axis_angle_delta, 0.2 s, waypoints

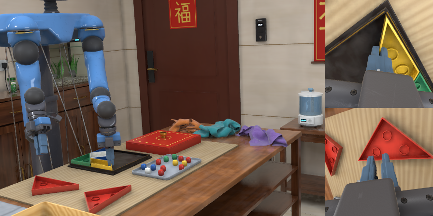R 419 -458 968, 39 -28 -88, -92 -3 -39, 13. L 517 -193 862, 0 0 -100, -71 -70 0, 2. Base. Camera 1698 -1468 1386, -57 80 -18, 82 57 -6

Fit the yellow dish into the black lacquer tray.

right position: 0.0 0.0 0.0
left position: 0.0 0.0 0.0; rotation: -0.82 0.58 -0.02 0.1; gripper: 1.3
base: 0.0 0.0 0.0
